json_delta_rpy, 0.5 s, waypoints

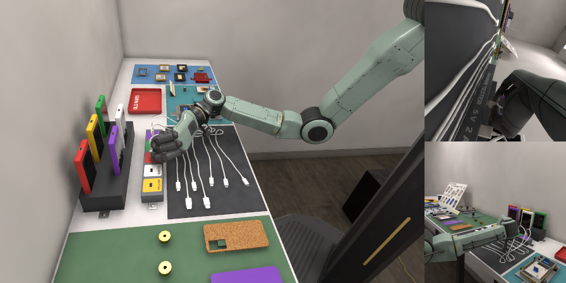R 554 484 51, 58 73 -36, -74 66 15, 2, tips 20 41 129, 25 70 132, 8 54 76, -14 51 68. Base. Camera 108 832 532, 44 -66 -61, -79 -61 9

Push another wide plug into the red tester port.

{"arm": {"position": {"x": -0.1, "y": -0.2, "z": -6.6}, "rotation": {"roll": 0.1, "pitch": 0.1, "yaw": 0.0}, "grip": 0.00, "thumb": {"thumb_x": 6.0, "thumb_y": 26.6, "thumb_z": -16.2}, "index": {"index_x": 5.1, "index_y": -26.2, "index_z": -19.2}, "middle": {"middle_x": 0.0, "middle_y": 0.0, "middle_z": 0.1}, "ring": {"ring_x": 0.0, "ring_y": 0.0, "ring_z": 0.1}}, "base": {"forward": -0.2, "left": 0.0, "turn_left": 0.0}}
